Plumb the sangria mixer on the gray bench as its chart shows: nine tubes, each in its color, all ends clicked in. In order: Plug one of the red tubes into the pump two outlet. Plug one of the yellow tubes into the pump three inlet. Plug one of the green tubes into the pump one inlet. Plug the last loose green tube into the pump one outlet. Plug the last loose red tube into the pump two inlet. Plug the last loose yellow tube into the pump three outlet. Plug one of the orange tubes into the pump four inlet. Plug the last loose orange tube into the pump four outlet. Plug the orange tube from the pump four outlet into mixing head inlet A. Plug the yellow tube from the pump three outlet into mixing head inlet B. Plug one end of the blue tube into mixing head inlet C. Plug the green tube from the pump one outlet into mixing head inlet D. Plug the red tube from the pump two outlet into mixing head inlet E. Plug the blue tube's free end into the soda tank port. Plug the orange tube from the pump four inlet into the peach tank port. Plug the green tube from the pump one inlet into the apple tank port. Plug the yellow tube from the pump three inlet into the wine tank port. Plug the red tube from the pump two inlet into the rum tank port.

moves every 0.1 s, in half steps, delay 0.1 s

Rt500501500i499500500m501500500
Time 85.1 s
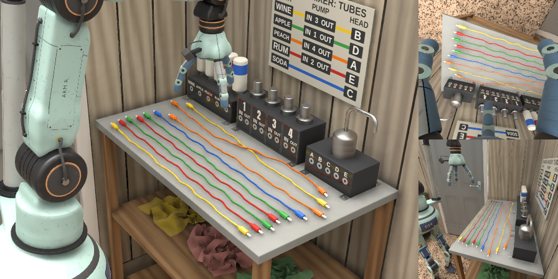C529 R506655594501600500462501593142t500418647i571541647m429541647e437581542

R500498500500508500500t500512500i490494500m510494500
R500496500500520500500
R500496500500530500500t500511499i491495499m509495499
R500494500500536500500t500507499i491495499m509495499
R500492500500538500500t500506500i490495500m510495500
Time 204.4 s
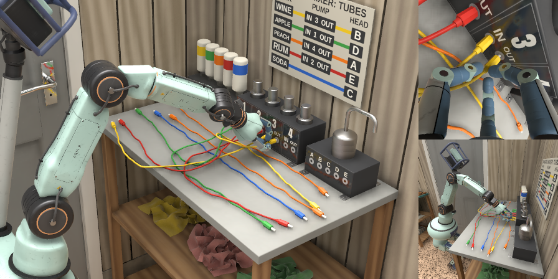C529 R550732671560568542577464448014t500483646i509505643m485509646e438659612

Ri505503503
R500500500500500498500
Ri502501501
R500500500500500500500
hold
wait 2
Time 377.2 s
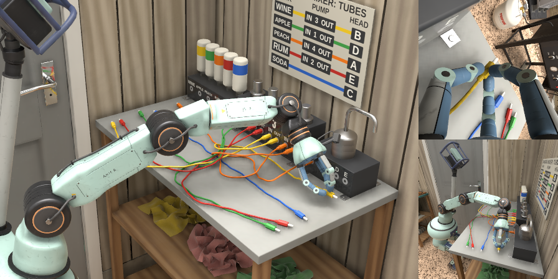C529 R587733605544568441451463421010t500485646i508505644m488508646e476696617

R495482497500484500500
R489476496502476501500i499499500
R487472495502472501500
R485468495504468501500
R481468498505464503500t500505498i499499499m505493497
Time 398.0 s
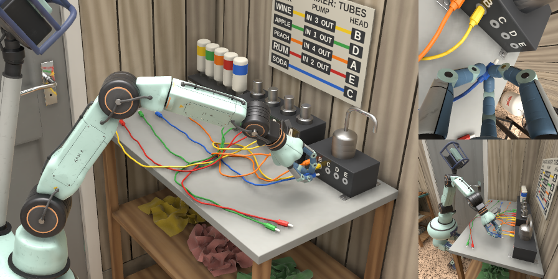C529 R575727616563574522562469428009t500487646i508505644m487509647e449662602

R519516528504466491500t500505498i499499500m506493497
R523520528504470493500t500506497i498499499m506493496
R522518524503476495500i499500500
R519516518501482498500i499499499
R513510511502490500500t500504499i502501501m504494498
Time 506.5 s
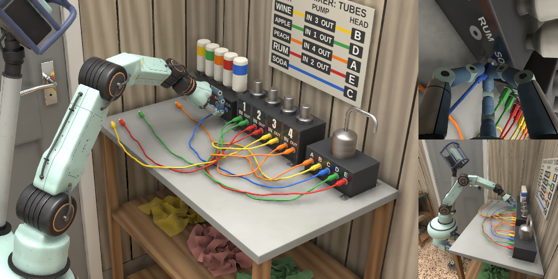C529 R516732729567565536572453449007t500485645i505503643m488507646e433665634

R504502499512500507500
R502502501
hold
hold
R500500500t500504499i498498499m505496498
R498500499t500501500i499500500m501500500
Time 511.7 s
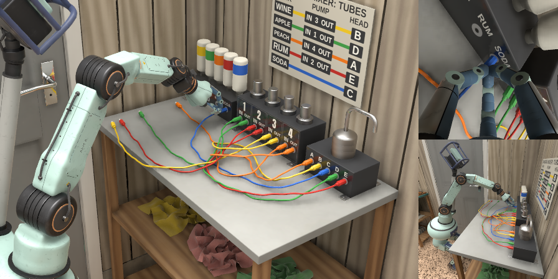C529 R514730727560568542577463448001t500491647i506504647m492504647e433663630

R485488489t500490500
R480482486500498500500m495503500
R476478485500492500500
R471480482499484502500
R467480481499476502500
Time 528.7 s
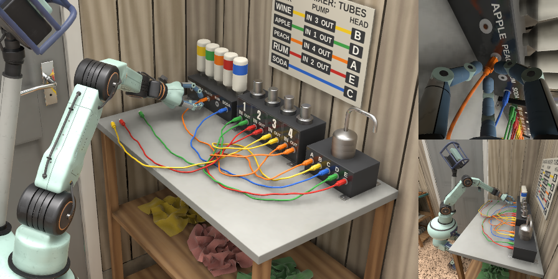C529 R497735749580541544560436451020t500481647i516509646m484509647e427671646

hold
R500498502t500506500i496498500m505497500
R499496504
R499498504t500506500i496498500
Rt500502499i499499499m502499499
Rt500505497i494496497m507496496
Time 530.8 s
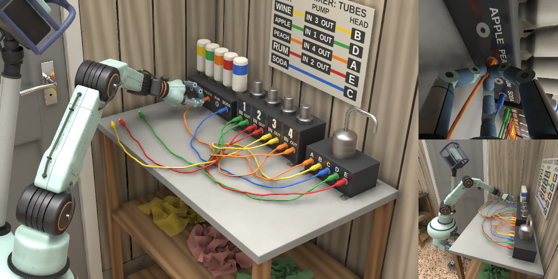C529 R499734751581541543558434453005t500488646i508504644m491506645e428672647

hold
Rt500506497i497499498
Rt500507497i496498498m507495496
Rt500508496i495498497m508494495
Ri494497497
Rt500504498i498500499m504496498
Rt500496499i505504501m496501500
Rt500491500i510507502m491504501
R504502501t500490500i511507502m490505501
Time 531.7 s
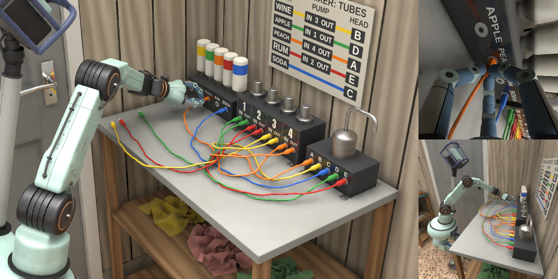C529 R499734750580541544560436451006t500487646i509504644m491506646e428671646

Rt500491501i507504502m492504501
Rt500497501
Rm499500500
Rt500502500
R500498500t500501500
R498494499
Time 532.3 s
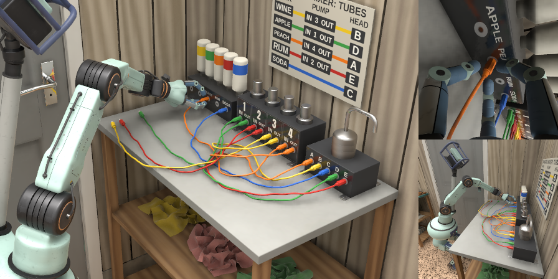C529 R499734751580541544560436451027t500478647i518511647m481511646e428672647

R493488496
R490484492
R485480489
R478478487
R474470484499496504500
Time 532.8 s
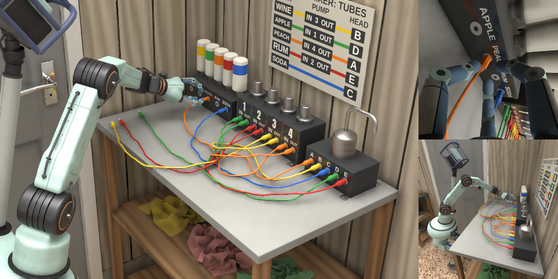C529 R497730749580541544560436451027t500478647i518511647m481511646e427669644

R473460482498490509500
R471458480493482516500
R467460483492478520500
R470466484491476523500
R473472488490476521500
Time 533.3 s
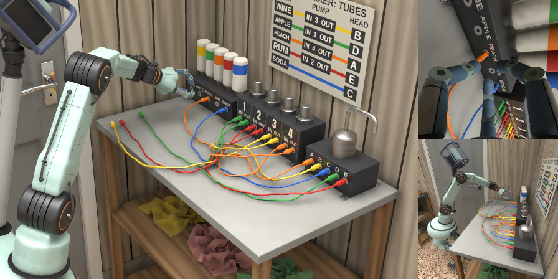C529 R489721744570550551571441461027t500478647i518511647m481511646e424661633

R475478491492478518500
R476482493491478516500
R477488491491478514500
R477490491491476514500
R475492491491476512500
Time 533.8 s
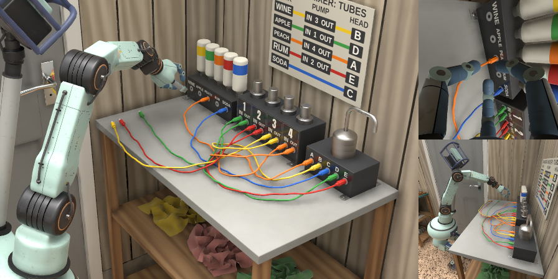C529 R481715742549564559586452482027t500479647i518511647m481511646e423656624

R475492491491474512500
R473496490491472512500
R469500489492470510500
R466502487494466508500
R464504486496464507500
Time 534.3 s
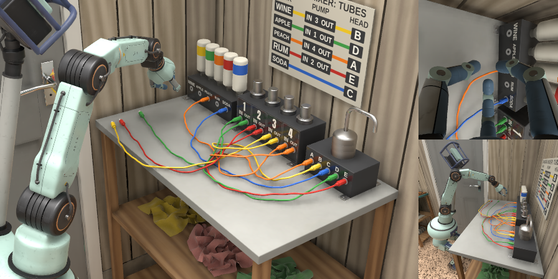C529 R474714739527573562592460507027t500479647i518511647m481511646e423655621

R463510484497462507500
R461516484501462506500
R461520482503462505500
R463526482505462503500
R461534484507462503500
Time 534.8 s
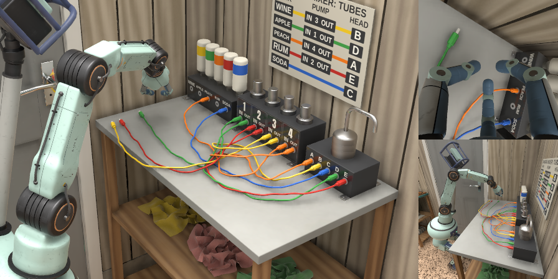C529 R462718734498574567584465541027t500479647i518511647m481511646e424654617

R462540488509464504500
R466550494509468504500
R471556499509472504500
R477552505507480503500
R488542509502490501500
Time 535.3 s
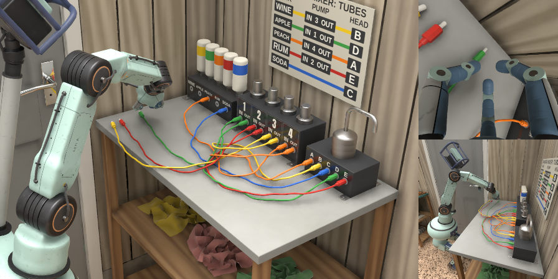C529 R452730732477569569571464560027t500479647i518511647m481511646e426655619

R494524508
R499508502500498500500
hold
hold
R494502512
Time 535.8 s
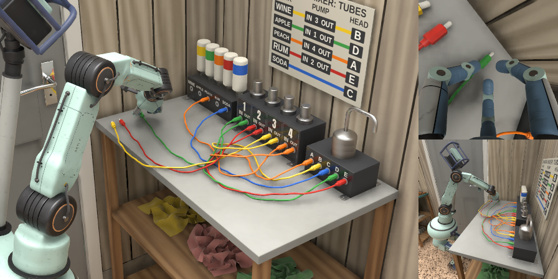C529 R450735734473568568568463563027t500479647i518511647m481511646e428657622

R490506521500502500500
R489512523
R490518519
R494520512
R499518504
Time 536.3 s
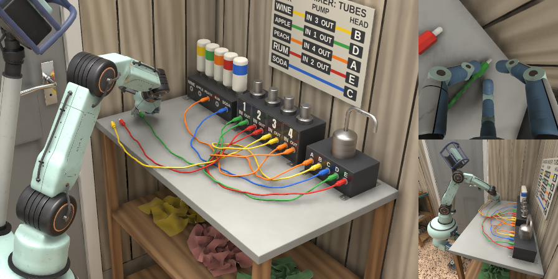C529 R448738738474568568569463563027t500479647i518511647m481511646e428658625

R500518502
R500516500
R500510500
hold
hold
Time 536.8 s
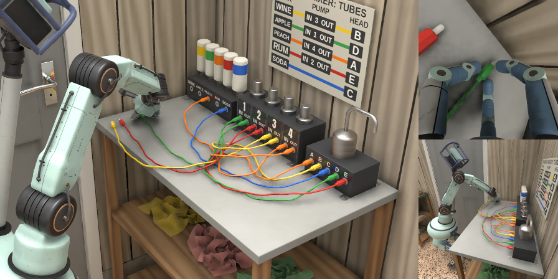C529 R448742739474568568569463563026t500480646i518511647m481511646e429659627

R502506501t500504500i495497500m505497500
Rm508495500
R502508501t500504501m504498501
R500506500t500503501i495497500m504498500
R500508500t500500499i497498498m502498498
Rt500502498i494496496m507494495
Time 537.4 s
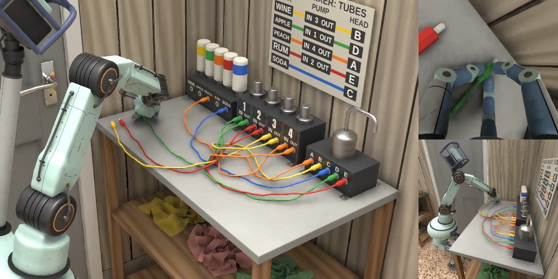C529 R448742739474568568569463563014t500486646i513507647m487509647e429660627

Rt500505497i491495494m510491493
R502506501
hold
R502504501i496498498
R502494501
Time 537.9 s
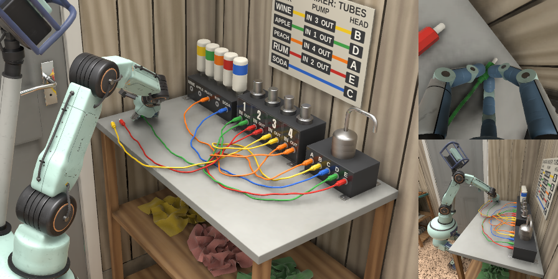C529 R448743739474568568569464563008t500486645i507504643m488509646e429660627

R500484502
R500470500t500504498i499500500m506492496
R500464498t500503498i502501501m504493497
R500468500
R500478502t500504498
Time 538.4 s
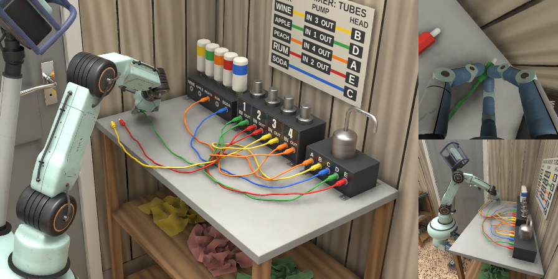C529 R448736739474568568569463563008t500485645i507504643m488508646e428658625

R500488500t500502499i502501501m502496498
Rm501496499
R500498500t500503499
hold
R500498500500502500500
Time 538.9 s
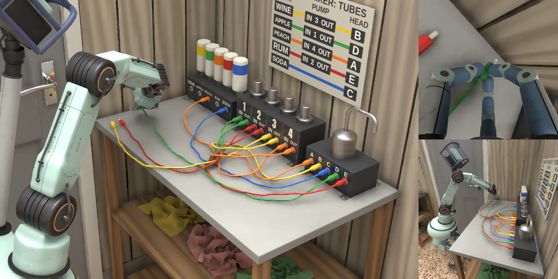C529 R448734739474568568569463563011t500484645i509505644m487507646e428658624

R502482501498508500500
R505466503498514500500
R510464508496520499500
R519468510492526500500
R524476513492532500500
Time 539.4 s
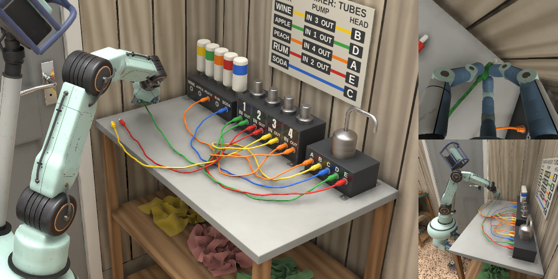C529 R450727740483570569576465555011t500485645i509505644m487507646e426656622

R526484515492534500500
R528490516492534500500m503495498
R528494516492534500500m503496498
R528498516494534501500
R530498516494536501500i499500500m504495498
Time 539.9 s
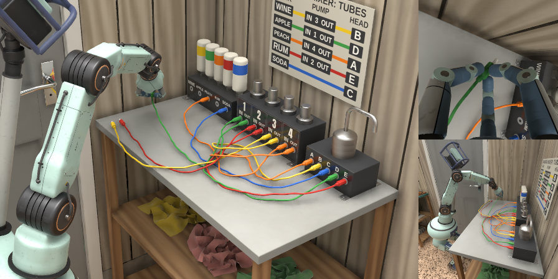C529 R458724744504575566590468531011t500485645i509505644m487507646e425656624

R530502516496536501500i500500501m503496498
R530504516497536503500i499500500m504495498
R530502516499536502500t500504499i498499499m505494497
R532506515500538500500t500503499i501500500m502496498
R532506515502538500500i500500499m503495498
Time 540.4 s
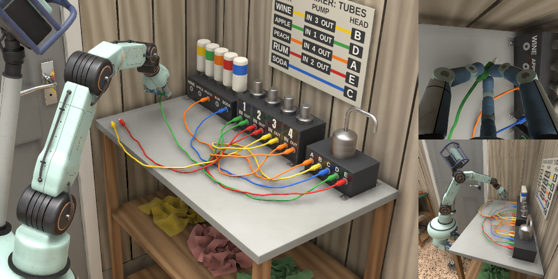C529 R467724748521577560596471504010t500484646i508505644m487507646e425659629

R532506515504538499500t500504498i499499499m504495497
R532508515505538497500i499500500m503495498
R532512515505536495500i499499500m504494497
R535512519507536494500t500505498i498499499m505493496
R537516520506536492500m507493496
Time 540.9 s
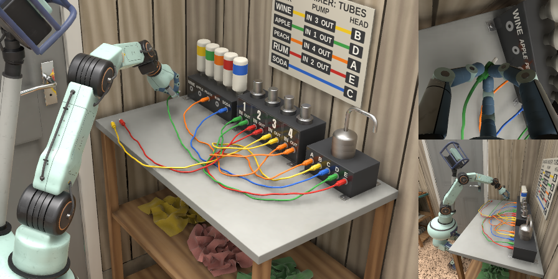C529 R477727752544574551589469467009t500485645i507504644m487507646e425664637

R540520524506530492500t500506497i497498498m507492495
R541522525506524492500t500507497i497498498m508492495
R536520521503516495500m507492495
R524516517501510498500i498499499
R512510509t500505498i501500501m506492496
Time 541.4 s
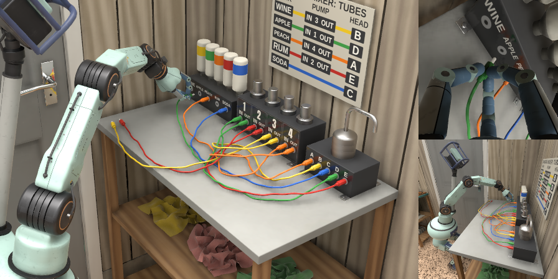C529 R488732758558570542578467447007t500485645i505503642m488507646e427672648

R505504503t500504498i503501502m504493497
hold
Ri501501501
Rt500502499i502502501m502496498
hold
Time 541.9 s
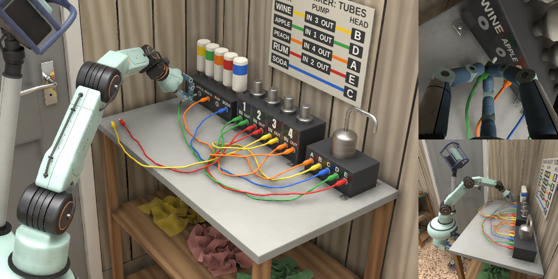C529 R489733758559569542578467446009t500485645i508504644m488507646e427674650

hold
Rt500503499
R500500502502504501500
R504498507503514505500
R507498511503516505500
